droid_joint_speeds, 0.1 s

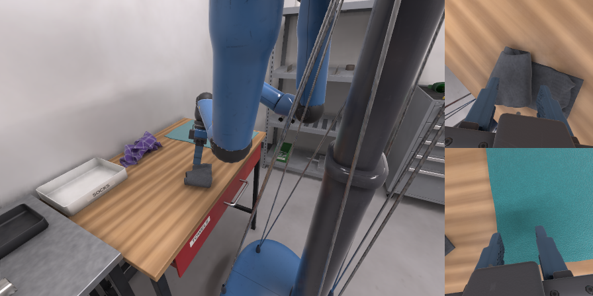R joints 13 -14 125 5 -91 -14, 405 -273 981, 34 1 -94, 2 -100 0, 44. L joints -46 10 88 -18 -113 74, 378 -1 926, 2 39 -92, 54 -78 -31, 52. Torso joints 812. Base. Camera -49 518 1361, 44 -74 -50, -87 -49 -4

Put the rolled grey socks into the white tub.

[0.01, -0.01, 0.01, 0.01, 0.00, -0.01, 0.53, 0.30, -0.93, 1.26, 0.44, 0.64, -0.26, 0.32, 0.000, 0.000, 0.000, 0.00]
